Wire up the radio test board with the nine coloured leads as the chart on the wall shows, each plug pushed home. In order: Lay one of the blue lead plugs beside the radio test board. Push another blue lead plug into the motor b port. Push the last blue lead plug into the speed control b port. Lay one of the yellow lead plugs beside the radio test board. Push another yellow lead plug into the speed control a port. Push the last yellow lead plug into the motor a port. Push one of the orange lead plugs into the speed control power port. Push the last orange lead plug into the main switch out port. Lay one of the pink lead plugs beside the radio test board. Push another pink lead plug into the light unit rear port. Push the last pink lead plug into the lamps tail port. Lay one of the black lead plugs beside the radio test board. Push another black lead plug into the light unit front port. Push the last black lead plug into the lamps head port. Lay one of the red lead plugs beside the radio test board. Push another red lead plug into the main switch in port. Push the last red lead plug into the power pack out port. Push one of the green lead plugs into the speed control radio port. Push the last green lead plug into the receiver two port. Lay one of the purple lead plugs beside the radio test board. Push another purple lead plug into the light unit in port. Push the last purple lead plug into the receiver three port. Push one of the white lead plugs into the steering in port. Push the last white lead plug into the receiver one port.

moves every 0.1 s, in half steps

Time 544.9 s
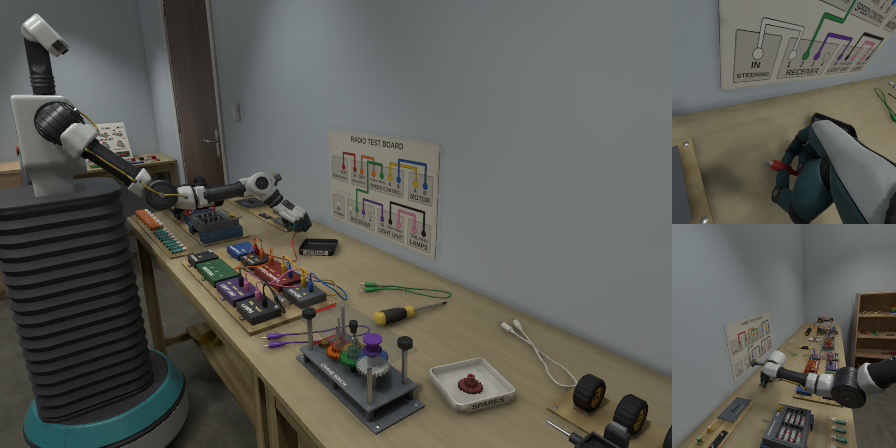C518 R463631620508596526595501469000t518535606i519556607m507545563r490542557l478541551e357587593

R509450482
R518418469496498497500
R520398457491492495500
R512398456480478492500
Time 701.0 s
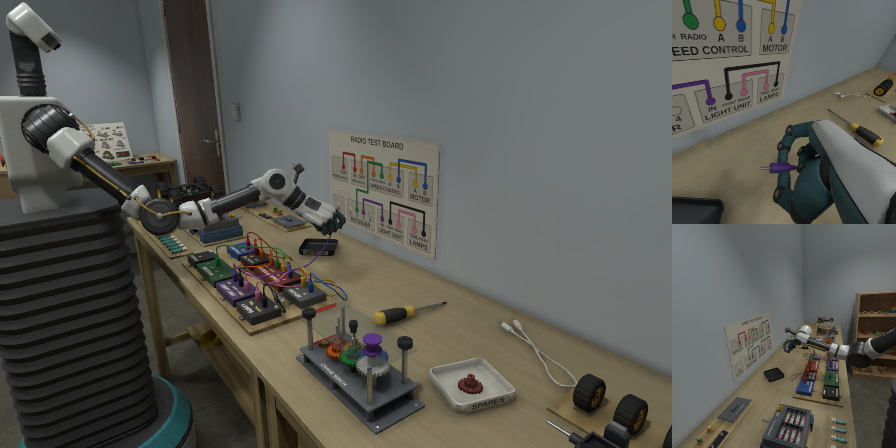C518 R493608556524590535592491461000t516536606i526555607m507545563r490543556l478542551e381587529

R488454503460440490500t504511494
R488462503459438489500
R487470504457438485500
R486472502458440482500
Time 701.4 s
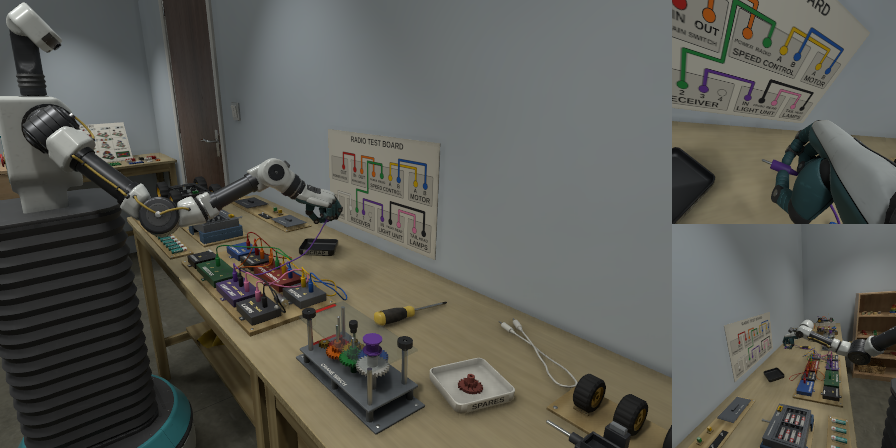C518 R491603556521596520598479501001t518535606i519556607m507545563r490543556l478542551e383585525

R484480503460442481500
R483480501459442480500
R484482503458442478500
R483484501459444475500
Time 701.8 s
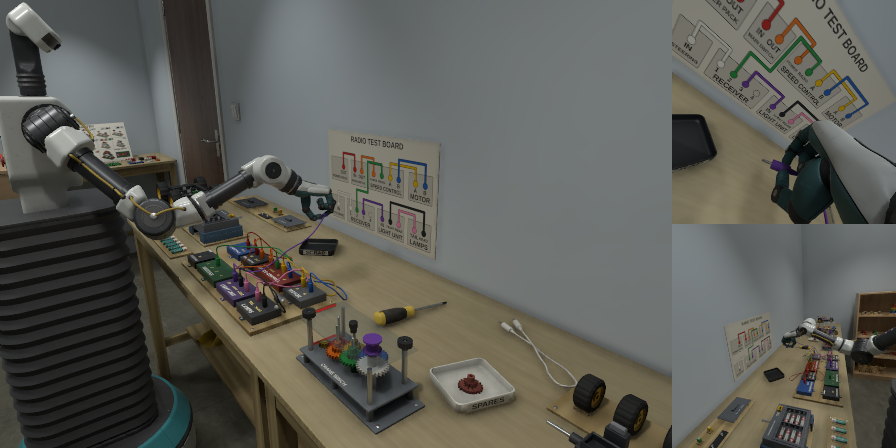C518 R489599555532595501582472550001t518535606i519556607m507545563r490543556l478542551e382585520

R483484501458444473500
R482484500459444471500t502513493i502489494
R480484501460444468500t502512494i502490495
R482486500462446467500t502513493i502489494
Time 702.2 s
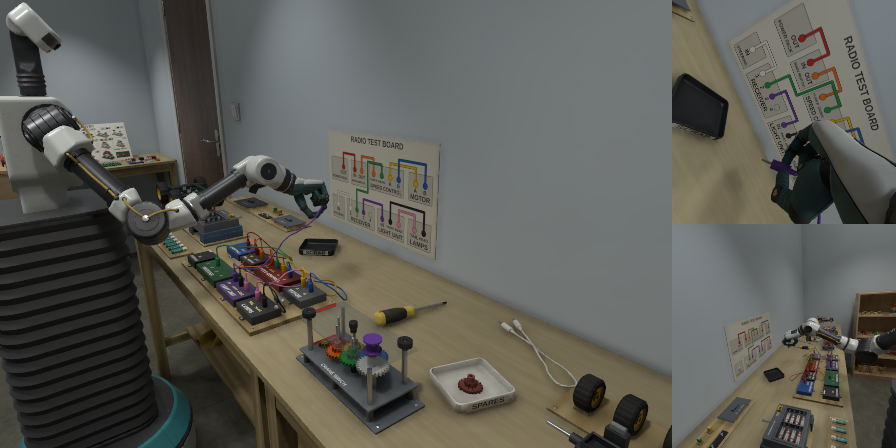C518 R487597555550586492555476580001t518535606i519556607m507545563r490543556l478542551e380586514

R482486500463450469500t502515491i503486492
R484488499466454470500t502513493i502489494l500500499
R486490498472460474500t502512493
R488492499478468477500t502511494
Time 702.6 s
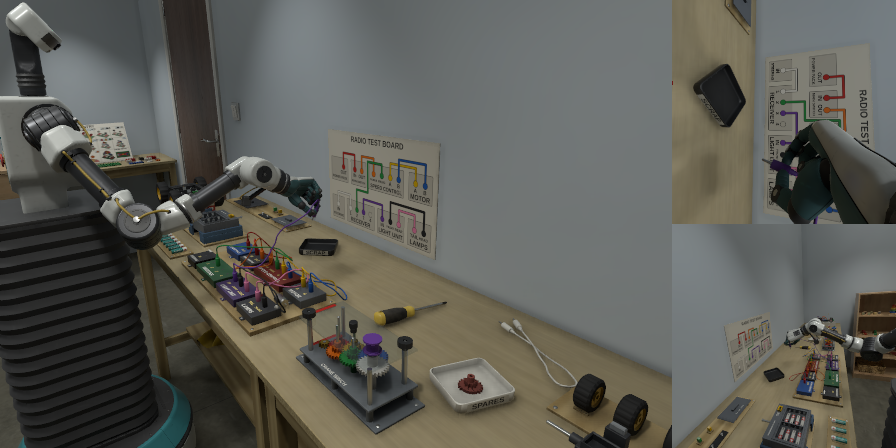C518 R484594555571570493519491598001t518535606i519556608m507545563r490543556l478542550e378585506

R493492499487482486500i502490494
hold
hold
hold
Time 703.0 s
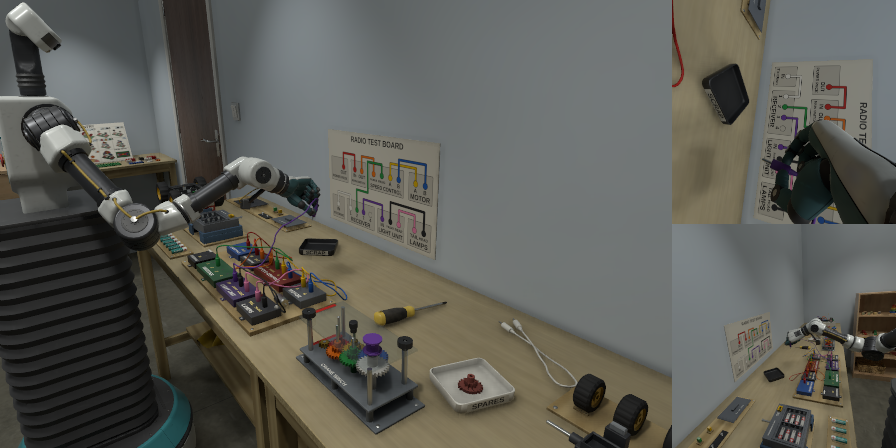C518 R484594555574567494514494599001t519535606i519556608m507545563r490543556l478542550e377585504

R496496502 B496500500
B484501500
B468501500
B455502499
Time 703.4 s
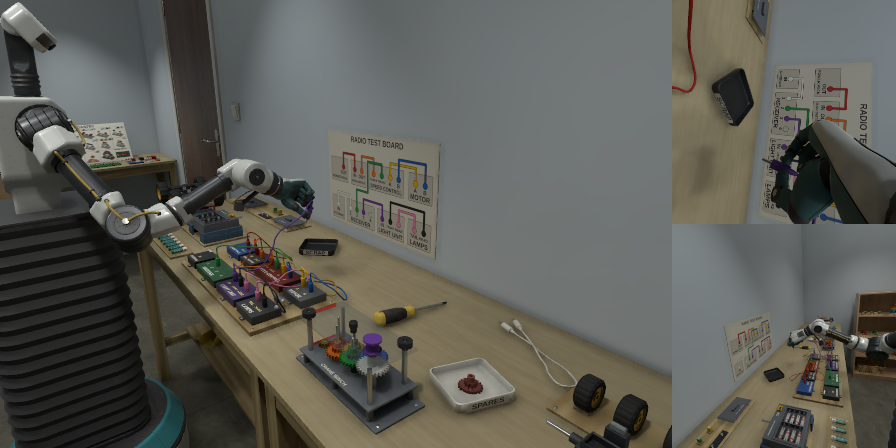C518 R478594551573568493514494599001t519535606i519556608m507545563r490543556l478542550e372585500

B448502499
B450502499
B458501500
B474501500
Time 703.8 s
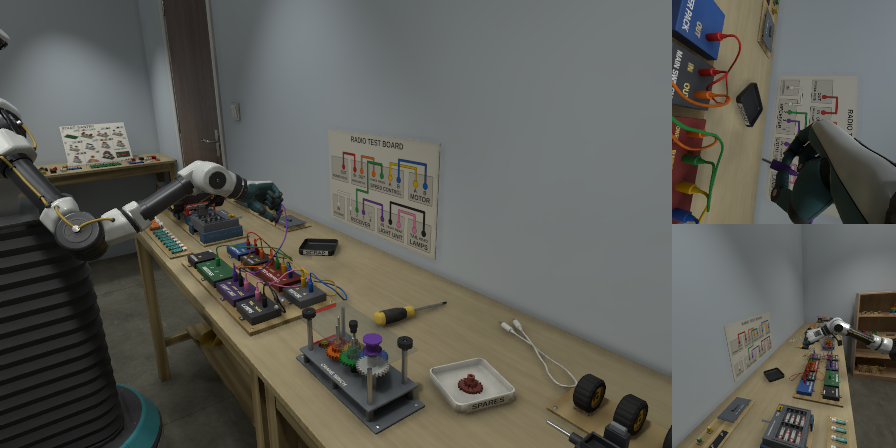C518 R459593538574567494514493599001t519535606i519556608m507545563r490543556l478542550e354585490

hold
hold
hold
hold
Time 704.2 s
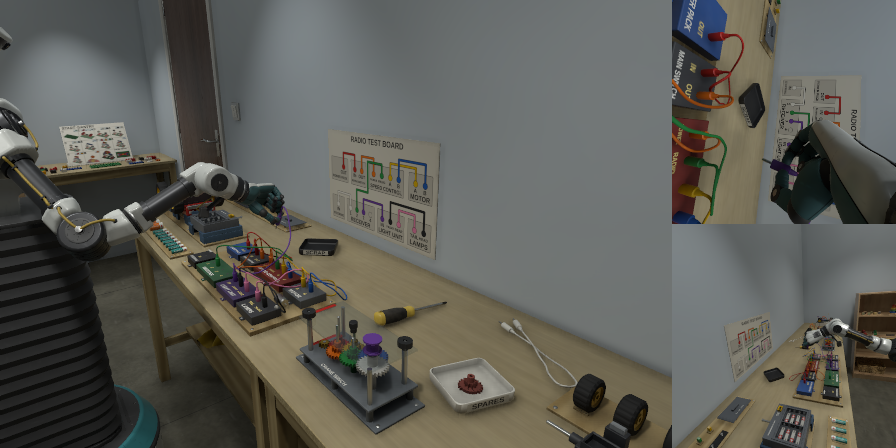C518 R460594539573568493514494599001t519535606i519556608m507545563r490543556l478542550e353585489

hold
hold
hold
hold
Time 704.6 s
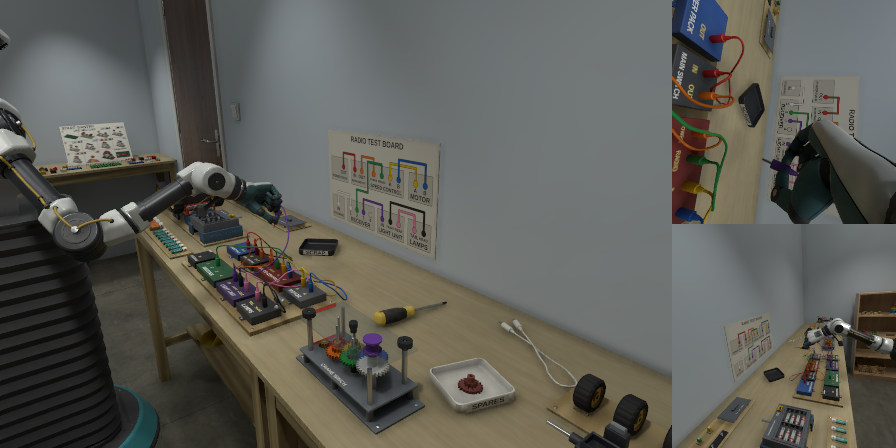C518 R459594538574567494514494599001t519535606i519556608m507545563r490543556l478542550e352585488

hold
hold
hold
hold
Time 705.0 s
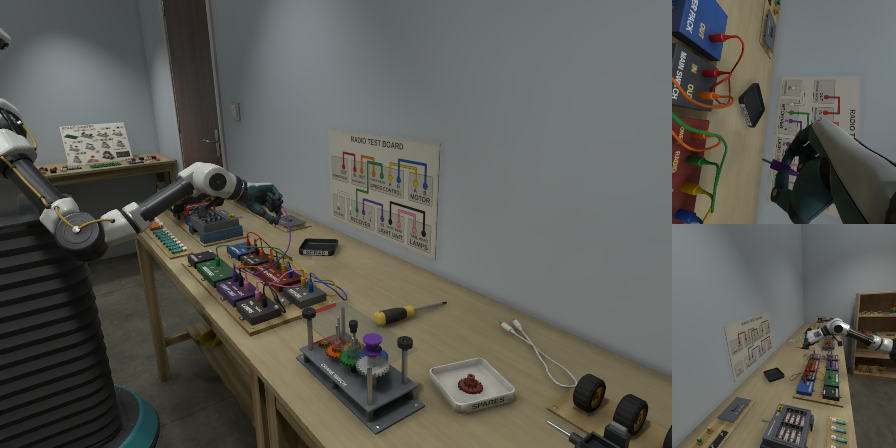C518 R460594539574567494514494599001t519535606i519556608m507545563r490543556l478542550e352585489

R469496499499504498500
R440498500497506499500
R411502498496506497500
R397504498t501513493i502489494
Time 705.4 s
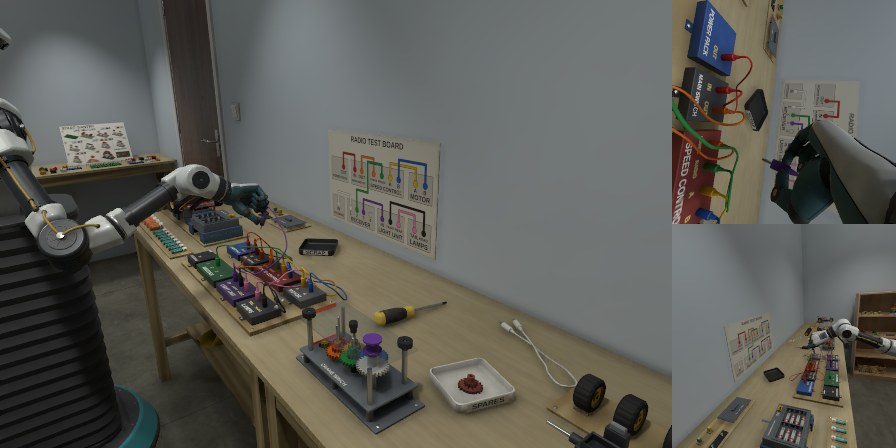C518 R447594538574566490518495598001t519535606i519556608m507545563r490543556l478542550e346587481

R394518495502498499500t501515491i503486492
R403532496504496503500t502518489i504484490
R419552492504494503500t502520488i504482488
R437564494t503522486i505480486
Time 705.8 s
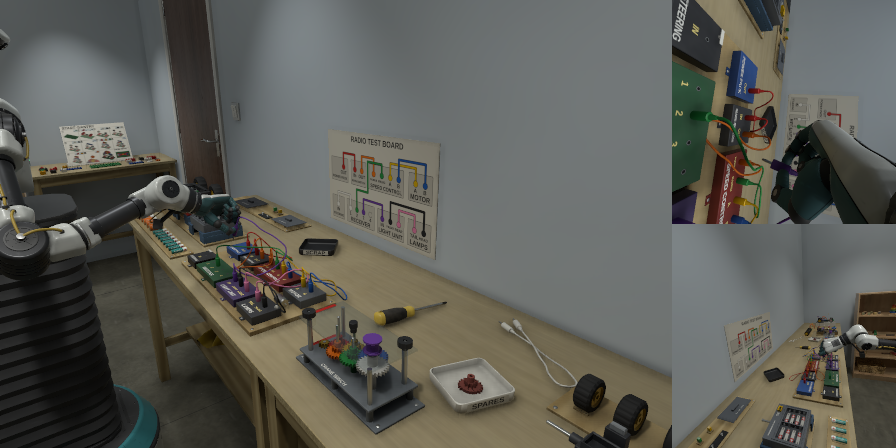C518 R431600537574567493516494599000t518536606i519556608m507545563r490543556l478542550e335583465

R454572493501498502500t503524484i505478484
R464570495t502520487i504481487m500500499
R473560495t502516490i504485490m500500498r500501499l500501499
R479546497t501512493i502488493
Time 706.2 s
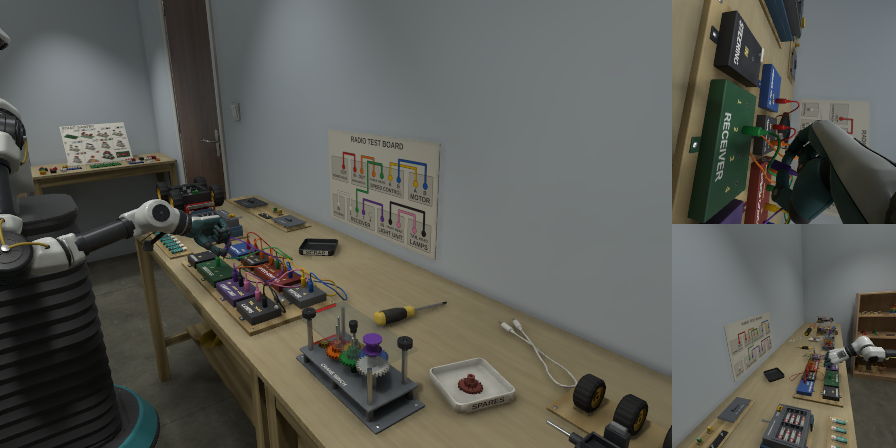C518 R422616535574567494515493599000t518536606i519556608m507545561r490544555l478542550e325588463

R488524499t501511494i502489494
Rm500500501l500500501
Rt501512494i500488493r500499501
hold
